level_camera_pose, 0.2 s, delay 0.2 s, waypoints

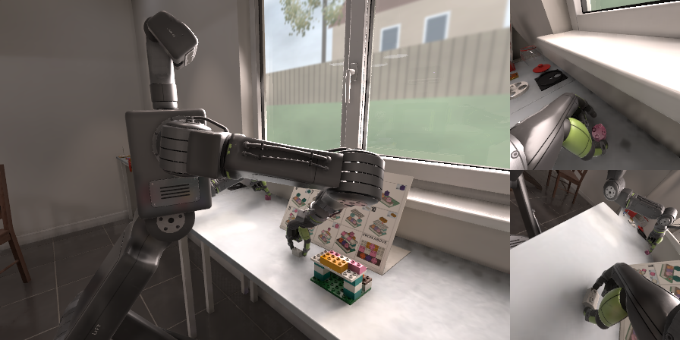R 127 454 788, 0 100 0, -63 0 78, 22, tips 15 21 124, 15 72 125, 6 43 74, -10 40 66, -21 40 59. L 51 433 1346, 49 87 12, 24 0 -97, 30, tips 15 -16 124, 15 -78 126, 6 -44 74, -10 -40 66, -21 -39 60. Base. Camera 1234, -1 22 97, 100 3 0
R532613447500600500437500578022t500500500i500500500m500500500r500500500l500500500 L513608587549587512524500403030t500500500i500500500m500500500r500500500l500500500 B500500500

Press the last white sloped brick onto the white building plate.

R532614447500600500437500578013t500505500i500493500l500500499 L513608587548587511523500403030m500500499r500500499
